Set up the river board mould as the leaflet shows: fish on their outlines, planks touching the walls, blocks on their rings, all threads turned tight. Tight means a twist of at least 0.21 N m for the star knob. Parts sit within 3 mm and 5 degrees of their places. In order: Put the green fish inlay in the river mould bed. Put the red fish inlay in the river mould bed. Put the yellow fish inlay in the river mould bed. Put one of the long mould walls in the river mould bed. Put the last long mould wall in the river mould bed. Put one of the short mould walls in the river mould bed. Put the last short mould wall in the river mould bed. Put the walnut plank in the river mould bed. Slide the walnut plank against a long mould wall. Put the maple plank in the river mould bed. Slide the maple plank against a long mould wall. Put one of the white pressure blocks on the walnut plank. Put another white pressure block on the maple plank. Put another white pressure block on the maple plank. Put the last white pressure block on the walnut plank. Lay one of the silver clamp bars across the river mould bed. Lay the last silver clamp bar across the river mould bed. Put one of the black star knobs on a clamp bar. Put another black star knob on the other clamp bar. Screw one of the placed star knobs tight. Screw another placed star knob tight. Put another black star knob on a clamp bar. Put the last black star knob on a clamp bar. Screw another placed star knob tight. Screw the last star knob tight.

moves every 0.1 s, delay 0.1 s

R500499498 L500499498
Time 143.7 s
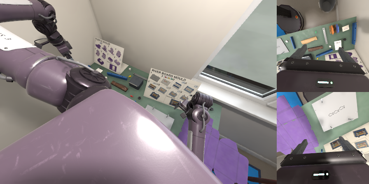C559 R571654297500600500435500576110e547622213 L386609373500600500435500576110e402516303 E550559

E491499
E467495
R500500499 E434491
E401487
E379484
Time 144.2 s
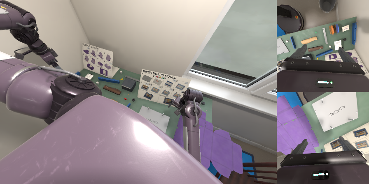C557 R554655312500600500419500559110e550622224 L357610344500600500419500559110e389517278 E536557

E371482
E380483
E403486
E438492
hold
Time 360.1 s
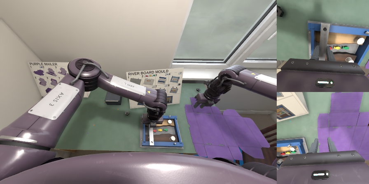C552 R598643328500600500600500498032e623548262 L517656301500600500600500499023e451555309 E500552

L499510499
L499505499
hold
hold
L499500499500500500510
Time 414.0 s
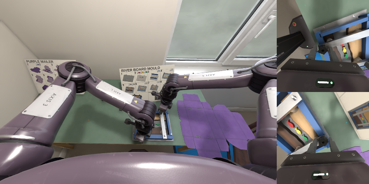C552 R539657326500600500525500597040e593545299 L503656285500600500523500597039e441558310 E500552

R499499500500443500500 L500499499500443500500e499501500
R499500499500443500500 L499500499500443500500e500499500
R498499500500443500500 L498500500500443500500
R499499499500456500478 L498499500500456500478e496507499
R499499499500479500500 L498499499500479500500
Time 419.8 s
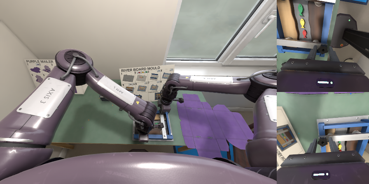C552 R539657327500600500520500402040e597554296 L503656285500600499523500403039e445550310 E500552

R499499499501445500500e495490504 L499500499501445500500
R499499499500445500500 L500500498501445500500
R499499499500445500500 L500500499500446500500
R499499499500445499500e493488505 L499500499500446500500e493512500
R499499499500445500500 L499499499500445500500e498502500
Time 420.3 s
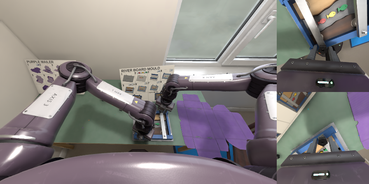C552 R539657327500600500595500469040e595549298 L503657285500600500596500471039e441559310 E500552

R499499499500445500500e496495502 L499499499500445500500e498501500
R500499499500445500500 L499499499500445500500e499499500
R500499498500445500500e498499501 L499500499500445500500e499499500
R499499499500446500500e500502500 L500499499500445500500e499500500
R499499499500445500500e499503501 L500500499500445500500e500501500
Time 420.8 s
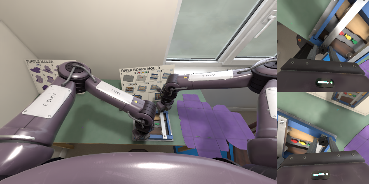C552 R539657327500600500575500567040e594546299 L503657285500600500573500569039e441558310 E500552

R499499499500445500500e499502501 L499500499500445500500e498503500
R499500500500445500500e499501501 L499499499500445500500e500499500
R499500500500445500500e499502501 L499499500500445500500e499500500
R499499500500458500478 L499499500500458500478e499499500
R499499499500480500500 L499500499500480500500
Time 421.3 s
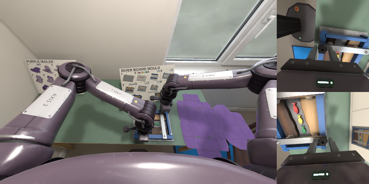C552 R539657327500600500487500599040e594546299 L503657285500600500484500599039e441559310 E500552

hold
hold
L499499499500500500500
hold
hold
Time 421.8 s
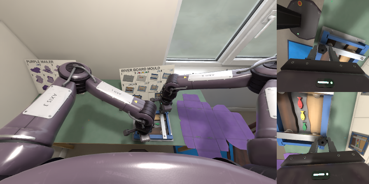C552 R539657327500600500482500598031e594546299 L503657285500600500480500598031e441559309 E500552

hold
hold
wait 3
R500499499500523500500 L499500500500523500500
R500499499500546500500 L499500500500547500500e505486501
R500499499500555500500 L500500499500555500500
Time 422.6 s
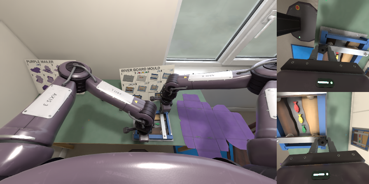C552 R539657327500600500516500599031e595548298 L504657285500600500514500599030e442556310 E500552

R500499499500555500500 L500500499500555500500
R500499498500555500500 L499500499500555500500e510483500
R500499498500555500500 L499500499500555500500
R500499498500555500500 L499500499500556500500
R500499498500555500500 L499500499500555500500e511481497
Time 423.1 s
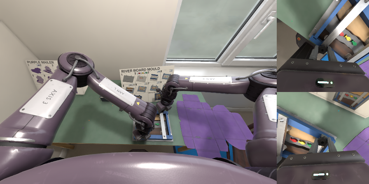C552 R539658327500600500594500535031e598556296 L504658285500600500593500537030e447548309 E500552

R499499498500555500500e501509499 L499500499500555500500
R499499498500555500500 L499500499500555500500
R499499498500555500500 L499500499500555500500
R499499498500555500500 L499500499500555500500
R499499498500555500500 L499500499500555500500e505491498
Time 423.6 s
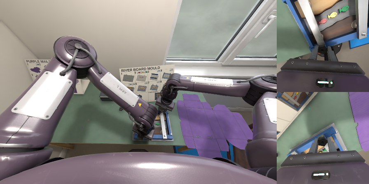C552 R539657327500600500577500436031e599560294 L504656285500600500579500438030e454537307 E500552

R499499498500555500500 L498500499500555500500e502496499
R499499498500555500500 L498500499500555500500e500500500
R499499499500555500500e499505500 L498500499500555500500e495502502
R499499499500555500500e498498502 L498500500500555500500e497500501
R499499499500555500500 L498500500500555500500e499498500
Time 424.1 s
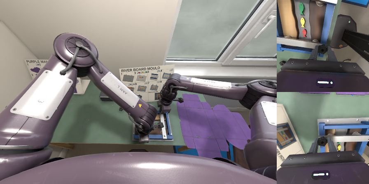C552 R539657327500600500483500401031e599562294 L503657285500600500486500401030e454536307 E500552

R499499499500555500500e498499501 L498500500500555500500e500497499
R499499499500555500500e498498502 L498500500500555500500e497500501
R499499499500555500500 L499500500500555500500e498500501
R499499499500555500500e499501501 L499500500500555500500e498500501
R499499499500555500500e498498502 L499500500500555500500
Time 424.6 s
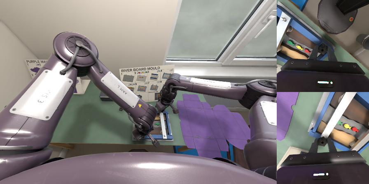C552 R539657327500600500406500465031e599563294 L503657285500600500407500463030e454536307 E500552

R499499499500551500500 L499500500500551500500
R499499499500532500500 L499500500500532500500
R499499499500511500500 L499500500500511500500
hold
hold
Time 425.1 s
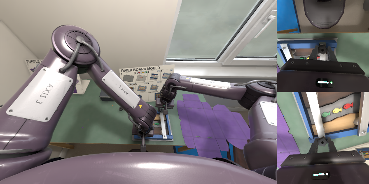C552 R539657327500600500401500514031e599564294 L503657285500600500401500512030e457532305 E500552

R499499499500500500510 L499500500500500500510
R499499499500500500509 L499500500500500500509
hold
hold
L499499498
hold
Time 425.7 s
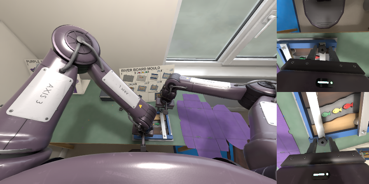C552 R539657327500600500401500514040e599564294 L503657285500600500401500512039e457532305 E500552

R500499499500488500500 L500499499500487500500
R500499499500465500500e499494502 L501500499500465500500
R500499499500450500500 L500500499500450500500
R499499499501446500500e497489504 L499499499500446500500
R499500499500445500500 L499499499500445500500
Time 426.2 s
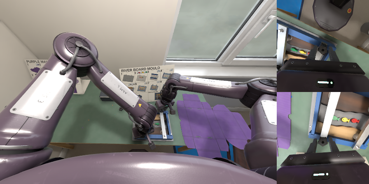C552 R539657327500600500413500450040e599560295 L503657285500600500414500448039e452538308 E500552

R499499499500445500500 L499500498500445500500
R500499499500445500500 L499500499501445500500
R500499499500445500500e496490504 L500499499501445500500
R499499499501445500500 L500499499500445500500
R499499499501445500500 L499500499500445500500
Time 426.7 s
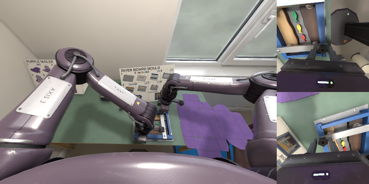C552 R539657327500600500500500400040e598555296 L503657285500600500503500400039e446548310 E500552

R499499499500445499500e494488505 L499500499500446500500
R499499499500445499500 L499500499501445500500
R499499499500445500500 L499500499501445500500
R500499499500445500500 L499500499500445500500
R500499499500445500500e493488504 L500499499500445500500e494512499
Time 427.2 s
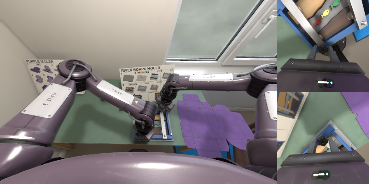C552 R539657327500600500587500450040e595549298 L503657285500600500588500452039e441558310 E500552

R499499499500446500500 L499499499500445500500e499499500
R499499499500445500500e497497502 L499499499500445500500
R499499498500445500500 L499500499500445500500e499500500
R499500499500445500500e499501501 L500500499500445500500e500500500
R499499500500445500500 L500499499501446500500e503497500
